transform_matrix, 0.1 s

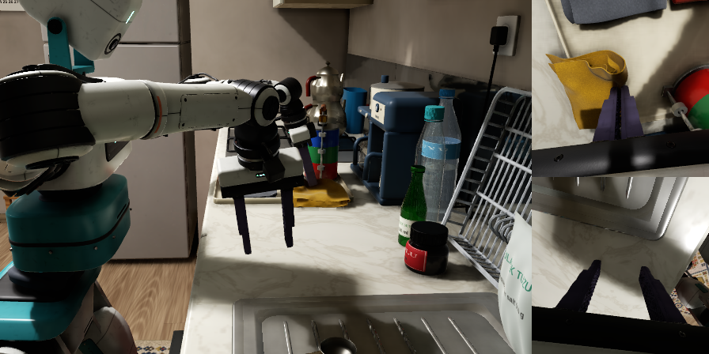R 434 -208 98, 10 27 -96, -99 -7 -13, 60. L 585 307 47, 29 7 -95, 0 100 7, 3. Base. Camera 389 -973 446, 5 96 -29, 100 -5 0
right matrix: 0.097 -0.990 0.105 0.434 -0.959 -0.065 0.274 -0.208 -0.265 -0.127 -0.956 0.098; gripper: 0.060
left matrix: -0.957 -0.001 0.290 0.585 0.020 0.998 0.067 0.307 -0.289 0.070 -0.955 0.047; gripper: 0.003
base: 0.000 0.000 0.000

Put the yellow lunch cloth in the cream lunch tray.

left matrix: -0.955 -0.001 0.297 0.584 0.021 0.997 0.072 0.312 -0.296 0.075 -0.952 0.046; gripper: 0.005
